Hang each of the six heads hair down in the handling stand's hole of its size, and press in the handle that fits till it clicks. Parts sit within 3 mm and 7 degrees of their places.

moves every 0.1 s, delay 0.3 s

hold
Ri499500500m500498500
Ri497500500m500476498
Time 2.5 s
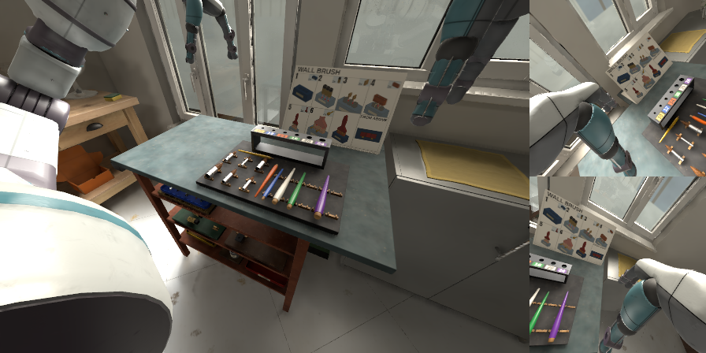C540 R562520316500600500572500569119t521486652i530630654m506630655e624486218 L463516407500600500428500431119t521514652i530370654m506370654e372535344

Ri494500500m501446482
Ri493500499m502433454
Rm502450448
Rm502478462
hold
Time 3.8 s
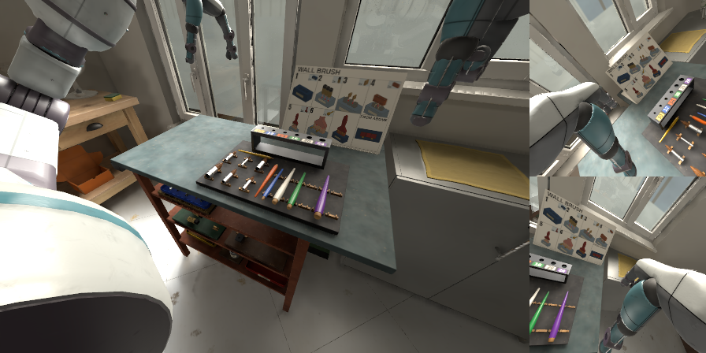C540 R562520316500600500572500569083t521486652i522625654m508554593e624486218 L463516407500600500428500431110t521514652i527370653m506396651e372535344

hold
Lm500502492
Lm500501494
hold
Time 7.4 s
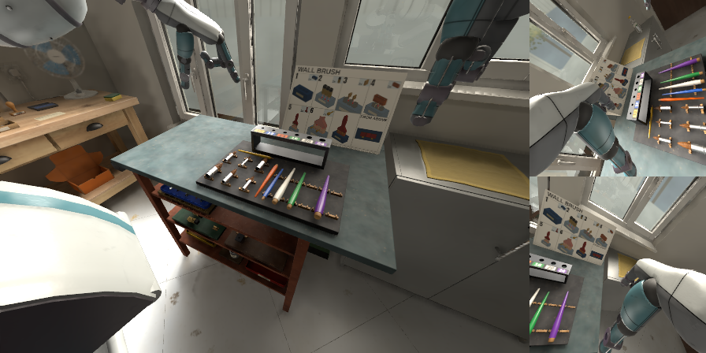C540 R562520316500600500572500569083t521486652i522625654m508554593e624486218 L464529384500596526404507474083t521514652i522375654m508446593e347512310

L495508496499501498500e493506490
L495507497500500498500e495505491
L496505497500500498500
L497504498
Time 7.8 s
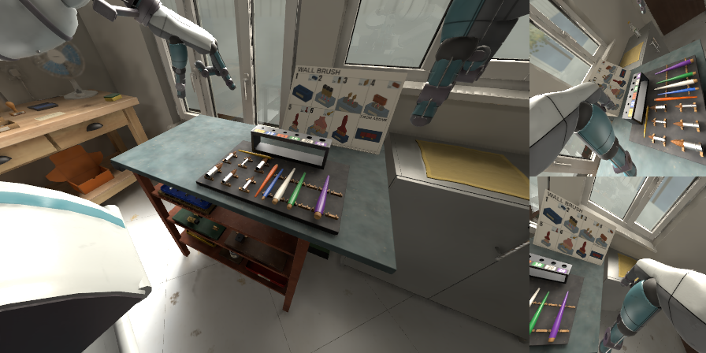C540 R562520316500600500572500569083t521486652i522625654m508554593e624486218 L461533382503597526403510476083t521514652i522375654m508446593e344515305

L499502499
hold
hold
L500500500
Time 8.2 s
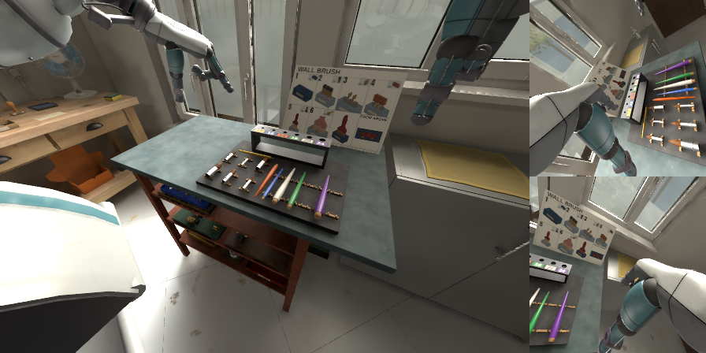C540 R562520316500600500572500569083t521486652i522625654m508554593e624486218 L460534381505596526404512476083t521514652i522375654m508446593e343516302

hold
Rt500501500i499499500 Lt500499500i499501500
R502504508500497500500t500504501i499495500 L500499498500501500500t500496501i499505500
R505509518500493500500t500507501i500493500 L499497495501502500500t500493501i500508500
R508516529500486500500t500510501i500493499 L499498493501503500500t500491501i500507499
R509519535500478500500t500511501i500494499 L499500492502504500500t500489501i500506499
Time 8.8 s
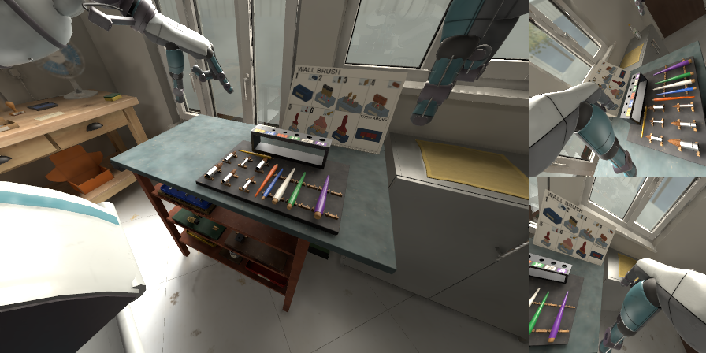C540 R562520316500600500572500570081t521487652i522623655m508554593e624487218 L460534381505597526404512476081t522513652i522377655m508446593e343516302

R510522538500473501500t500511500i500493499e510532508 L499508489503506500500t500489500i500506499
R511524540501471501500t500511500i500492500e510534507 L499518486504508500500t500489500i500508500
R511525540502470501500t500511500i500490500e508535509 L498524486505510500500t500489500i500510500
R511526540501470501500t500511500i500489500 L498526486506511500500t500489500i500511500
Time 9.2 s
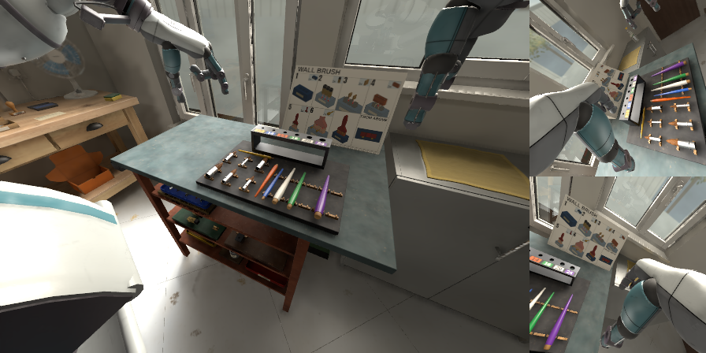C540 R565527328501600498552501585064t522499653i521613655m508554593e627498222 L460534378507596528403512481065t522502653i521387655m508446593e341517299

R511526541501470501500t500511500i500489500 L498527486506511500500t500489500i500511500
R511527540502471501500t500510500i500489500 L498529486505512500500t500490500i500511500
R510526538502472501500t500510500i501489500 L497530487505512500500t500490500i501511500
R509524536501474501500t500509500i501489500 L498530487506512500500t500491500i501511500
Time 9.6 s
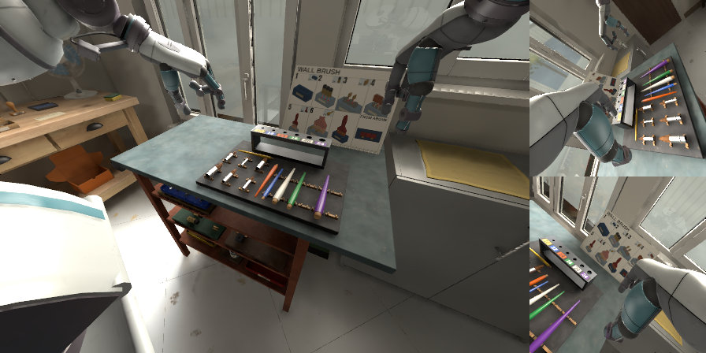C540 R569537345500600498511502599045t522512653i522601655m508554593e629513229 L459544372511593534401513497045t522488653i522399655m508446593e337522292

R507521529501481500500t500509500i501489500e491522522 L497530488506512500500t500491500i501506500
R506516522501489500500t500510500i501495500e493511514 L497530489505512501500t500490500i500505500
R503509512501495500500t500506500i500498500e496506508 L498529490505511501500t500494499i501508499m500500499
Rt500507498i501491498m500501499 L498528490505510500500t500501500i500501500m500499500
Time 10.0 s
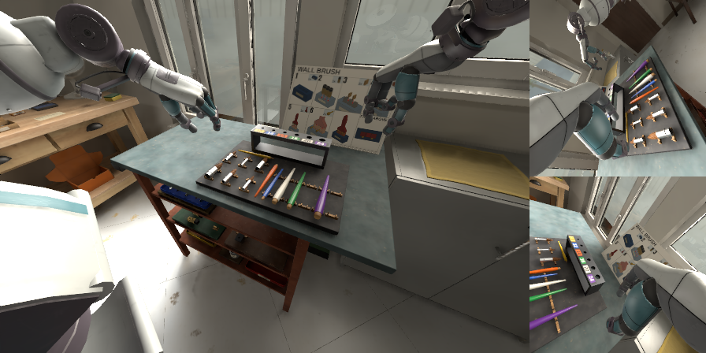C540 R573548361499600498472501596026t522524653i523588655m508554593e626525238 L459557367518590540402512516027t522477653i523412655m508446593e335528285

Rt500499500i500499500m500501500 L498527491505510500500t499500500i499500500
Rt500502500i500499500 L498525492505510500500t500494499i500505499
Rt500506499i500495499m500500499 L499522494504508501500t502480495i503519495m500500497
Rt502522494i503479493m500500496 L499517496502505501500t500499500i500499500m501500500
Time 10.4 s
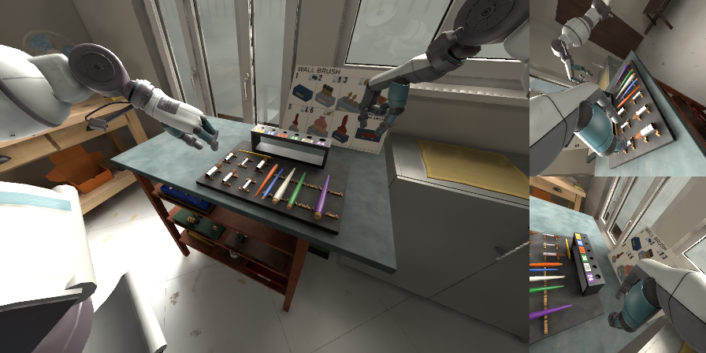C540 R574552365499600499465501594014t522533653i523580654m508554592e625527240 L458569363524587544406510532019t522471653i523417655m508446592e333533281

Rt500501500i500501500m500500501 L500513498m500500501
Rm500500502 L500511499501502500500
Ri498514504m500500502 L500508499t500504501
Rm500500501
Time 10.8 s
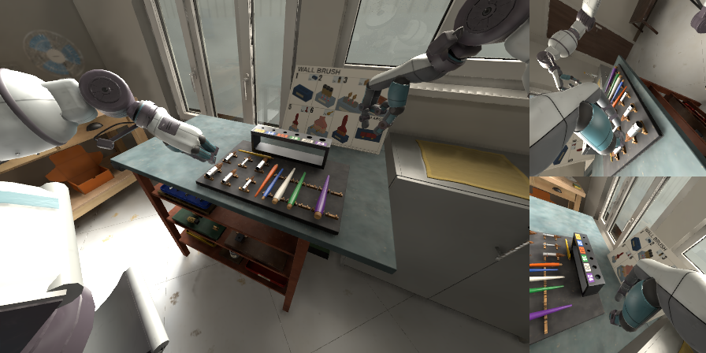C540 R574551365500600499465501594000t522544650i525568651m508555590e625527240 L458577360528584546410508542006t522461651i524424653m509445592e333535280

hold
hold
hold
hold
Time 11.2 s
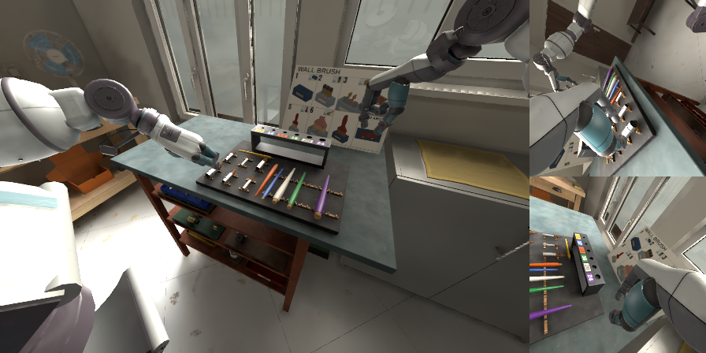C540 R574551365500600499465501594013t522534653i523581655m508555593e625527240 L458580360529584546410507544018t521469653i523416655m508445593e333536280

L501505499500500502500
L501510499500500503500
L501513499500500503500e500498503
L501513499e500500502
L501511500e500500502
L500509500
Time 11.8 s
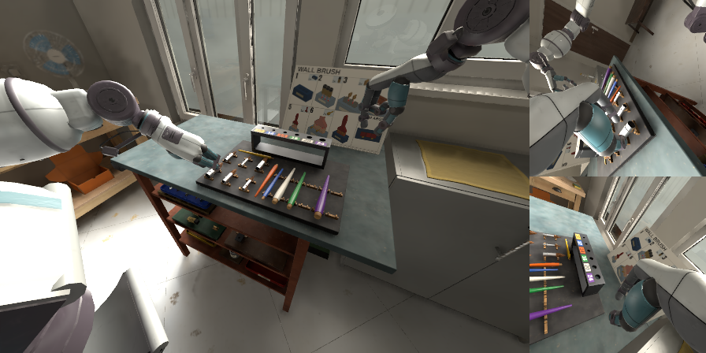C540 R574551365500600499465501594013t522534653i523581655m508555593e625527240 L458583360527585546410505544018t521469653i523416655m508445593e333535281

hold
hold
L500500500
hold
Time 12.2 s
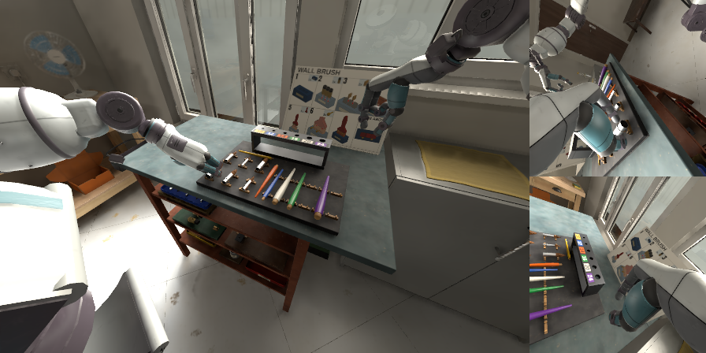C540 R574552365500600499465501594013t522534653i523581655m508555593e625527240 L458588360526585546410504543018t521469653i523416655m508445593e333535282

Lt500497500i500501500
Lt500493500i500504500
Lt500494500
Lt500495500i500504500
Lt500496500i501504500
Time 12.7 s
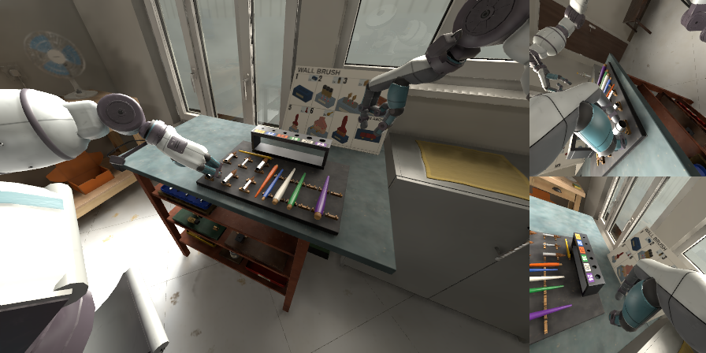C540 R574552365500600499465501594013t522534653i523581655m508555593e625527240 L458588360526585546410504543015t522466653i523417655m508445593e333535281

Lt500496500i501504500
Lt500501500i501504500
Lt500499500i499500500
Lt500495499i500503499m500500499
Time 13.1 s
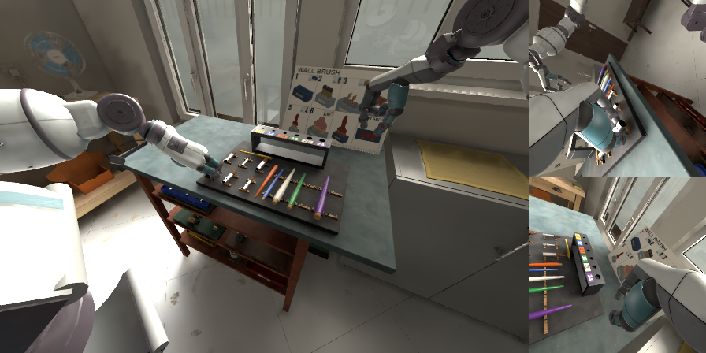C540 R574552365500600499465501594013t522534653i523581655m508555593e625527240 L458588360526585546410504543007t521461654i524422655m508445593e333535281

Lt501491497i501506498m500501496
Lt501491497i501507498
Lt501491498i501507498m500500496
Lt500494499i500506499m500500496
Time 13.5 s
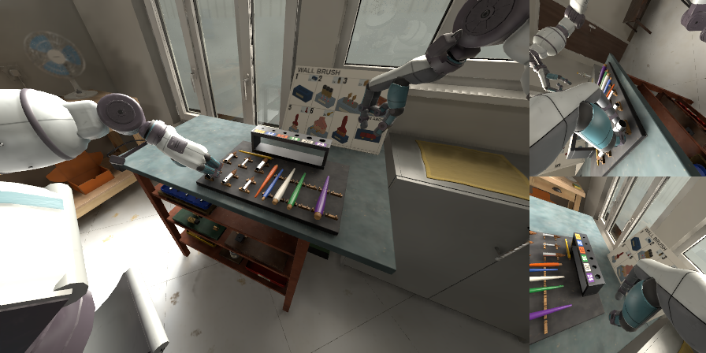C540 R574552365500600499465501594013t522534653i523581655m508555593e625527240 L458588360526585546410504543005t521460653i524423654m508445592e333535281

Lt500497500i500503500m500500496
Lm500500496
L500498500m500500496
L500490500
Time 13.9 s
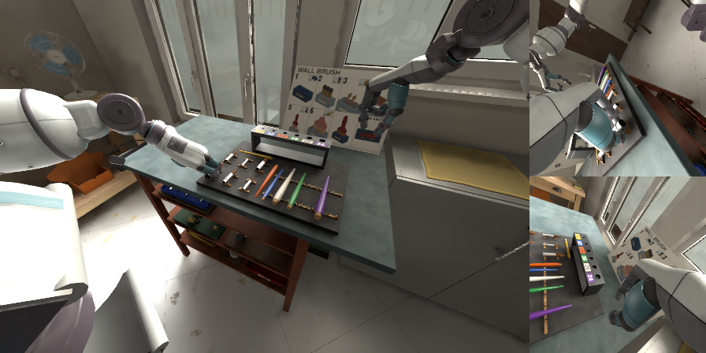C540 R574552365500600499465501594013t522534653i523581655m508555593e625527240 L458588360526585546410504543005t521460653i524424655m508446587e333535281

L502479501499499500500
L509466503493496499500
L517458507487492498500e509494529
L527459511481490497500t501495498i501504498
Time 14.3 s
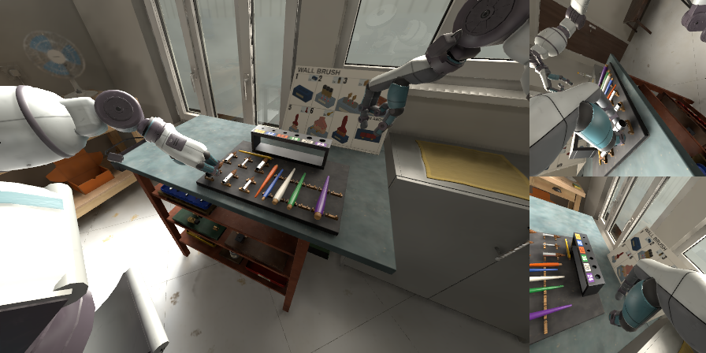C540 R574552365500600499465501594013t522534653i523581655m508555593e625527240 L459584360526585546410504543005t521460653i523423655m508446583e333535282

L533463514478488497500t501494498i501505498
L538467515476487496500t501493498i501506498m500499498
L541470515476486496500t501493498i501507498m500499497
R500500500 L542473516476486496500t501492498i501508498
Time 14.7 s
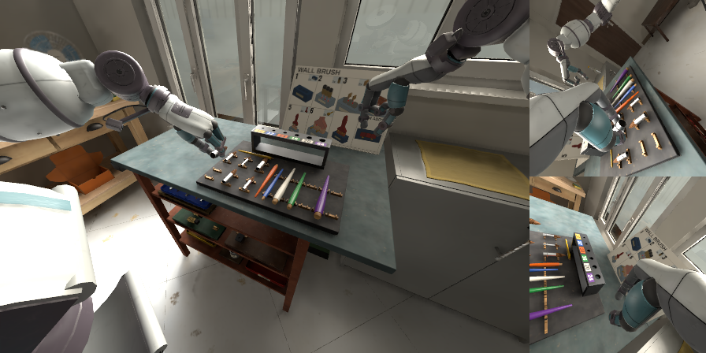C540 R574552365500600499465501594013t522534653i523581655m508555593e625527240 L468567363523593527405516527005t521459653i524423654m508446583e339531298

L543476517476487496500t501491498m500499498
L544480518477487495500
L545482517477486496500
L546484516477486496500
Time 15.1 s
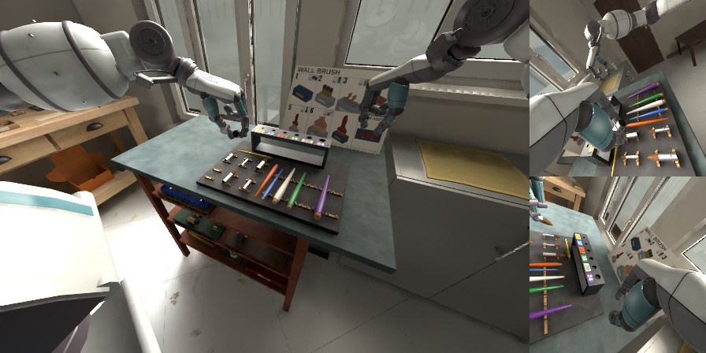C540 R574552366500600499465501594013t522534653i523581655m508555593e625527241 L486555368526597497403526500005t522459653i524424654m508444580e350529319

L546486516477486495500
L546489517477486495500
L547492517477487496500
L548495516477487496500
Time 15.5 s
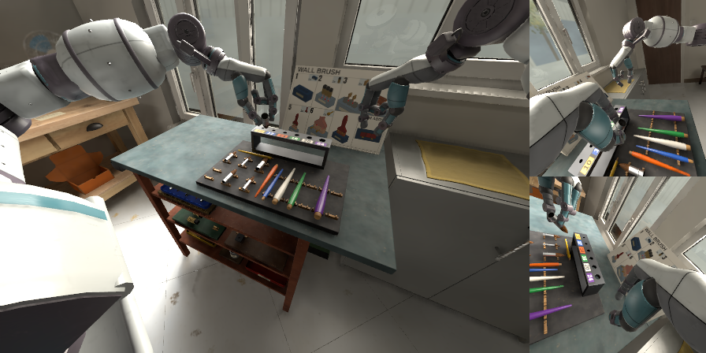C540 R574552366500600499465501594013t522534653i523581655m508555593e625527240 L506547374534589470408526471005t522459653i524423655m508444579e364532337

L548498515477486496500
L547503514477486496500
L547509512477486496500e527510519
L542517509480488496500e523506515
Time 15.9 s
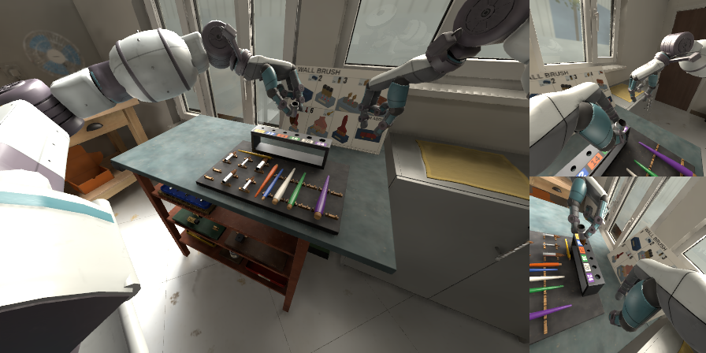C540 R574552365500600499465501594013t522534653i523581655m508555593e625527240 L526544380546572449417515447005t522459653i524423655m508444579e378538350

L535522506485490497500e518506511
L522522502492494498500e511509506
L511518499497497499500e504506502
L502511499t500494498i501507498m500500499
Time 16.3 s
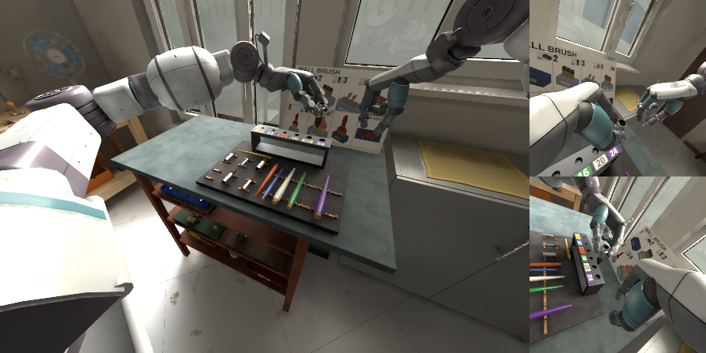C540 R574552365500600499465501594013t522534653i523581655m508555593e625527240 L545548384558553438427500432005t522459653i524423655m508444579e389542357

L500504499t500497499i500504499
Lm500501502
Lm500501503
Li501503499m500501504
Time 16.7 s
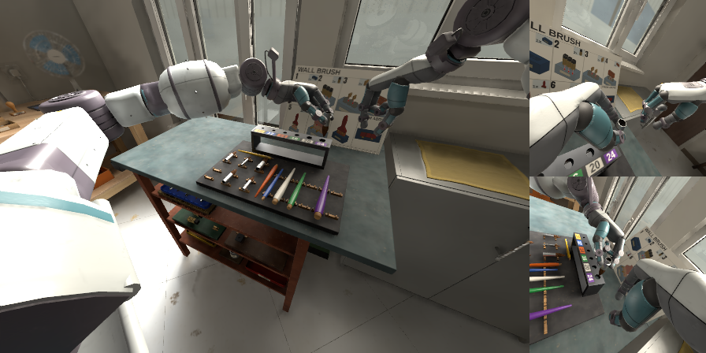C540 R574552366500600499465501594013t522534653i523581655m508555593e625527240 L548553384560551438429499430005t521459653i524423654m508444579e390544357

hold
hold
L500506499501500502500
L501512499502500504500
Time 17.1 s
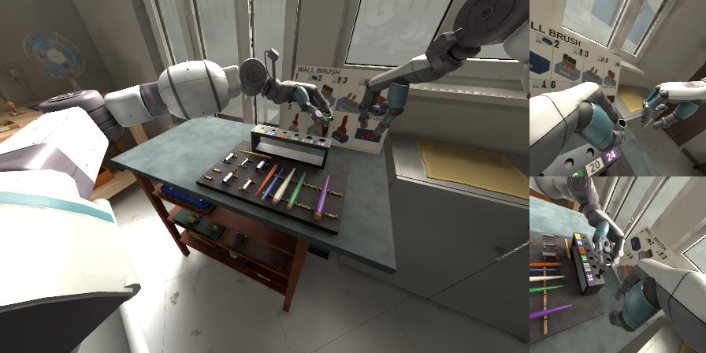C540 R574552366499600499465501594013t522534653i523581655m508555593e625527240 L548554384560551438429499430005t521459653i524423654m508445582e390544357

L501516499
L501517500501500502500
L500518500
L500517500
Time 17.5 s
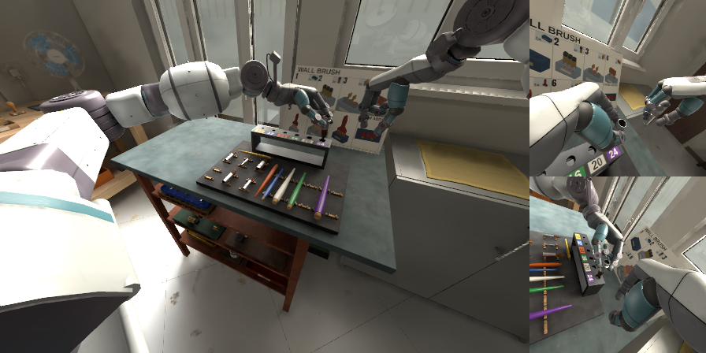C540 R574552366500600499465501594013t522534653i523581655m508555593e625527240 L548558383558554439429498430005t521459653i524423654m508445583e390544357

L500514500
L500511500
L500509500
L500508500
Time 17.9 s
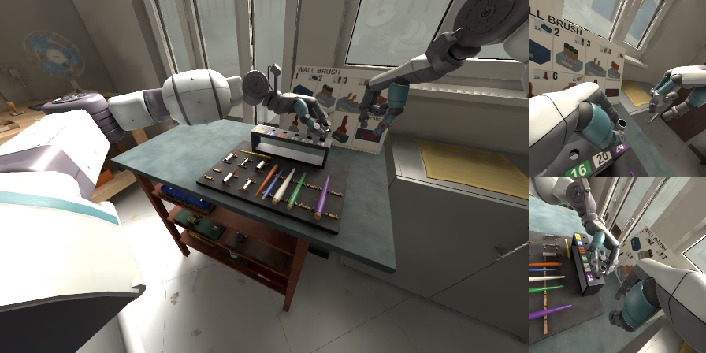C540 R574552366500600499465501594013t522534653i523581655m508555593e625527240 L548565383558555440429498430005t521459653i524423654m508445583e390546357

hold
hold
hold
Lt501498500i500502500
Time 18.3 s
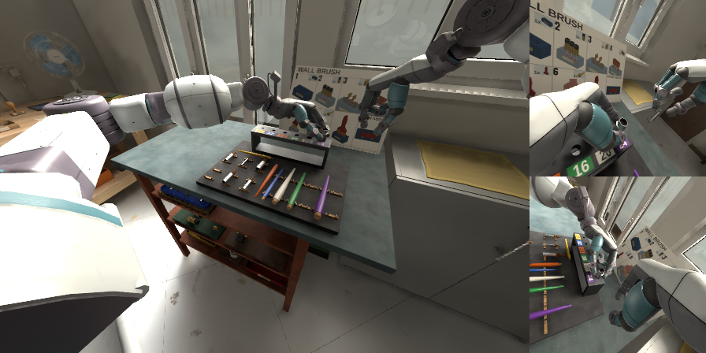C540 R574552366500600499465501594013t522534653i523581655m508555593e625527240 L548568383558555440429498430005t521459653i524423654m508445583e390546357

Lt500501500i500500501
Li500499500
hold
Lt500501500i500499499
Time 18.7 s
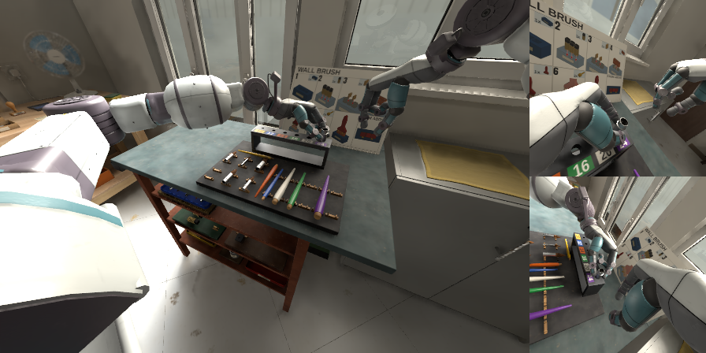C540 R574552366500600499465501594013t522534653i523581655m508555593e625527240 L548568383558555440429498430006t521460653i524422655m508445583e390546357

Lt500501500i500498500
Lt500505500i499495500
Lt500506500i499495500m500501504
Lt500506500i499495500m500502505
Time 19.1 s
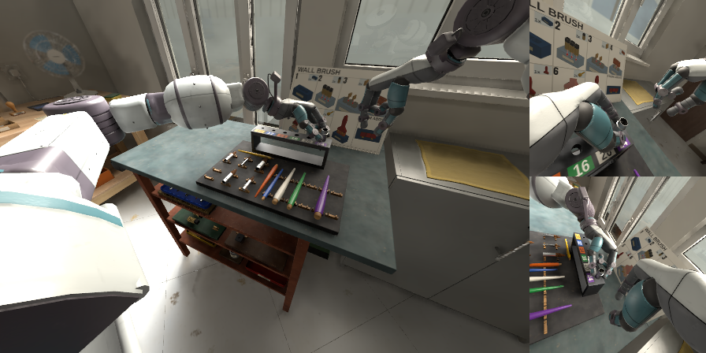C540 R574552366500600499465501594013t522534653i523581655m508555593e625527240 L548568383558555440429498430008t521461653i524421654m508445583e390546357

Li499498500m500501505
Lm500501504
Lm500500503
Lm500500503
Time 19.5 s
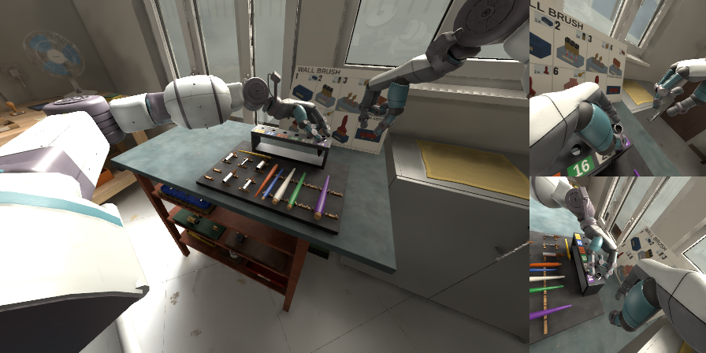C540 R574552366500600499465501594013t522534653i523581655m508555593e625527240 L548568383558555440429498430016t521467653i523416655m509447587e390546357

hold
Lm500499502
Lm500499502
Lm500499502
L498495501i500499500
L494485503502501500500t500497500i500503500m500499500
L488479503507504501500t500499500i500501500
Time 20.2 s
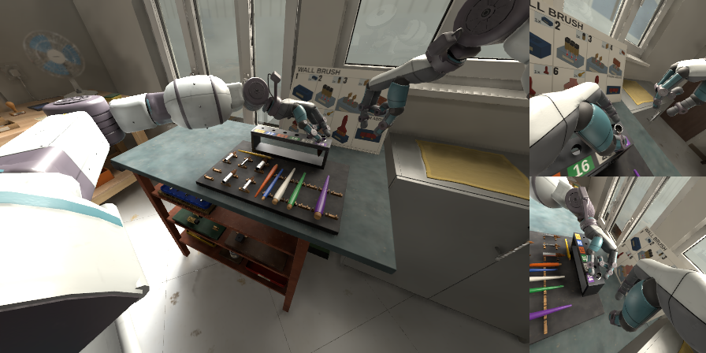C540 R574552366500600499465501594013t522534653i523581655m508555593e625527240 L548568383558555440429498430017t521468653i523415654m509446592e390546357

L481480500515508502500
L476485496520511503500t501495499i501504499m500500499
L474491493523513503500t500501500i500501500m500500501
L473496492523514503500t500501500
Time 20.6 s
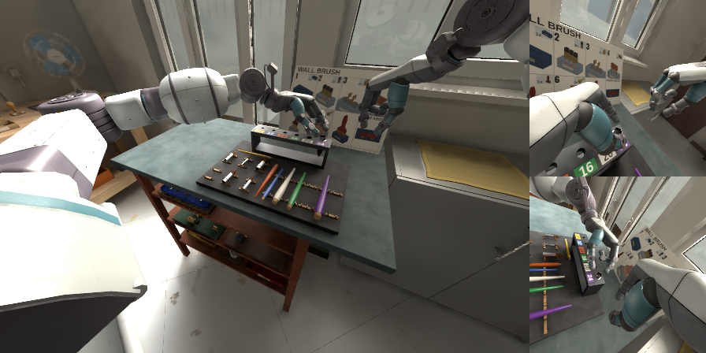C540 R574552365499600499465501594013t522534653i523581655m508555593e625527240 L543561384554562443425504434015t521467653i523417655m509445592e388544356

L474500491523514504500
L474503489524514504500i500499500
L475505488524514504500
L474505489523514504500
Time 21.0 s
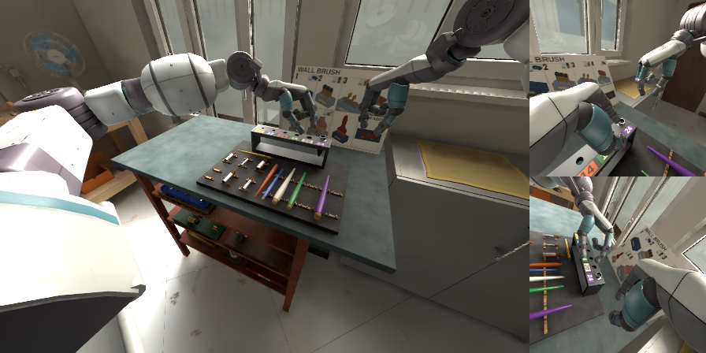C540 R574552366499600499465501594013t522534653i523581655m508555593e625527240 L531560382541581459414520454015t521466653i523418655m509445593e381541352

L475507488523514504500
L475509488523514503500
L476510488523514503500
L476512488523514504500e480492482
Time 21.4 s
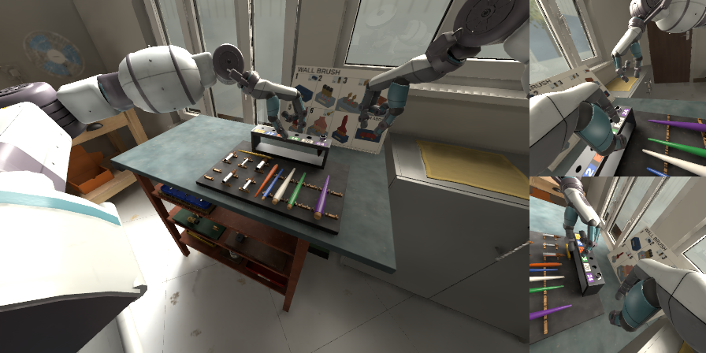C540 R574552366499600499465501594013t522534653i523581655m508555593e625527240 L520563378530594483406527481015t521467653i523417654m509445593e373537346

L476514487523514504500e480493480
L477515488523513504500e478495478
L477516488523513504500e479494477
L479518488522513504500e481490477
